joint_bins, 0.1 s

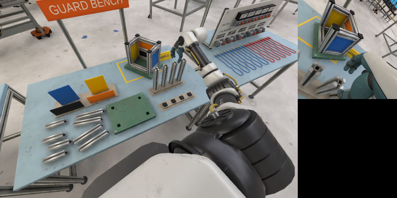R joints 24 52 79 49 -69 0, 504 -583 264, 0 0 -100, 99 -17 0, 47, tips 15 16 124, 24 78 125, 6 78 125, -10 40 66, -21 39 59. Torso joints 455. Base. Head -35 55. Camera 50 -48 766, 47 -33 -82, -57 -82 0

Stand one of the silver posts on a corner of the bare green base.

128 128 128 128 128 128 130 128 128 128 128 128 128 128 128 128 128 128 128 128 128 128 128 128 128 128 128 128
